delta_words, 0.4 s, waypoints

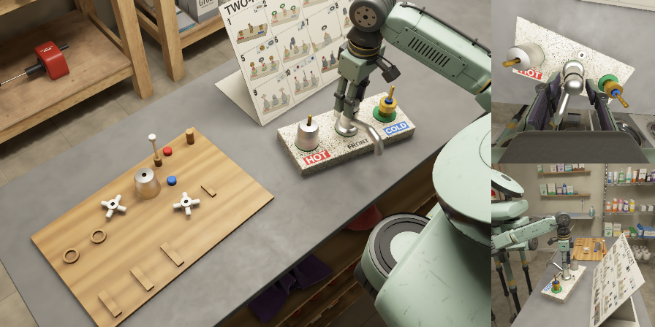R 222 818 780, 0 100 0, 71 0 71, 44. Base. Camera 943, -1 80 60, 100 1 0

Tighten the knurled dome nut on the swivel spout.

R right 0 ccw 50 B500500500
